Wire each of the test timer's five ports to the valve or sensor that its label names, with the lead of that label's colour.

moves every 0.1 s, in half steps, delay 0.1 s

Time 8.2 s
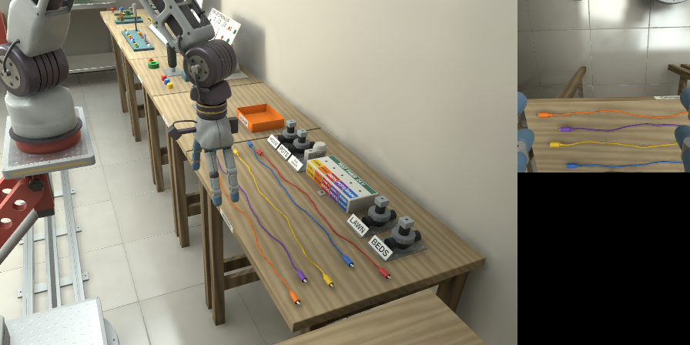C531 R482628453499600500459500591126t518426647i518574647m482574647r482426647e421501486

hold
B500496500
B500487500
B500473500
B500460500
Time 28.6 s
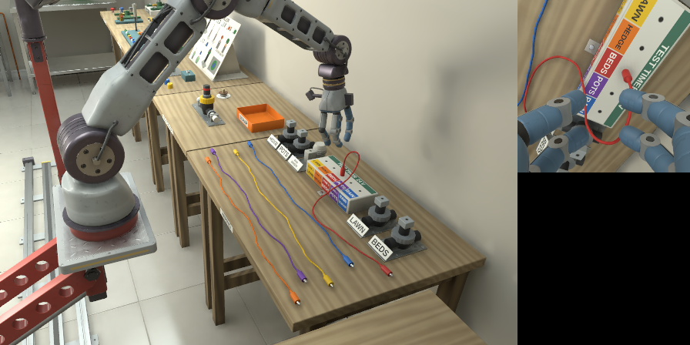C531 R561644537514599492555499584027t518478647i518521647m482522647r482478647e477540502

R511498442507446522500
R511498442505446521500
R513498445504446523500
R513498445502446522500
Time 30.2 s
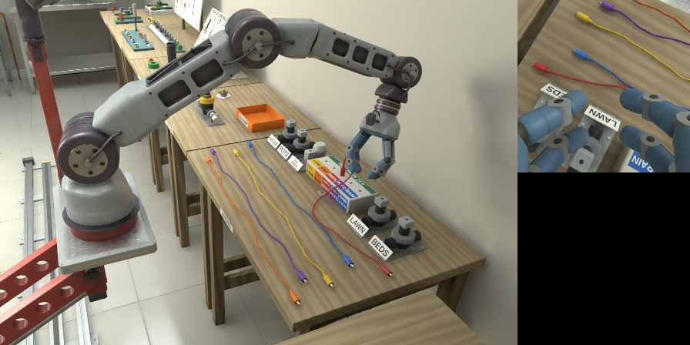C531 R572642491473588461417499556028t518478647i518522647m482522647r482478647e501563491

R514508458477446509500
R512508457479446505500
R512510457478448502500
R511510459477448500500
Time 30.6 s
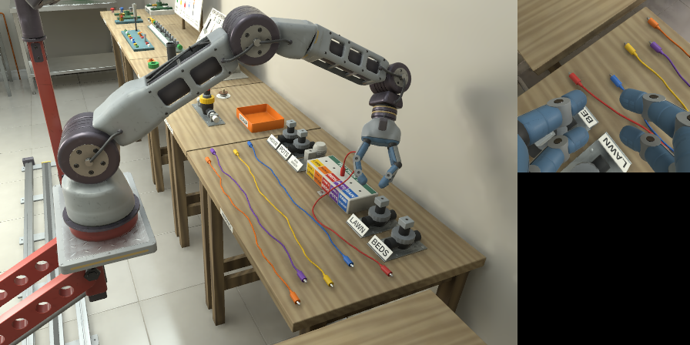C531 R576644481487579440402500521028t518478647i518522647m482522647r482478647e499561493

R508516462477448500500
R506516462477448498500
R507520460477448493500
R505522459478446491500
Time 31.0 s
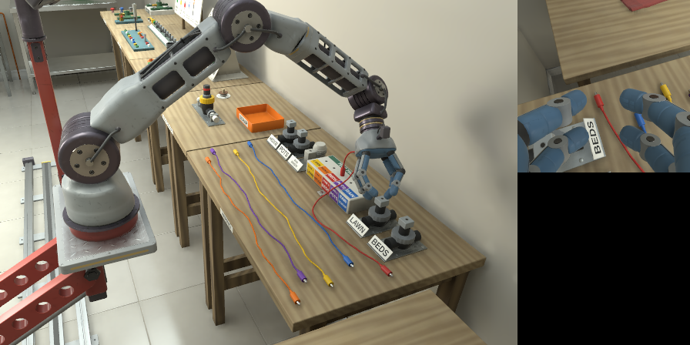C531 R579646472512568427401500483028t518478647i518522647m482522647r482478647e494554493

R504526456478446490500
R503532452478448490500
R503546441481452488500
R504558433485456488500
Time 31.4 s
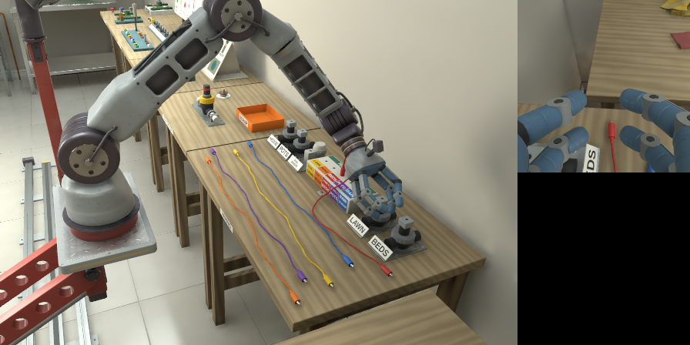C531 R581651463545554429415500447028t518478647i518522647m482522647r482478647e490548490

R506554440490470492500
R506542457495484496500
R505522476
hold
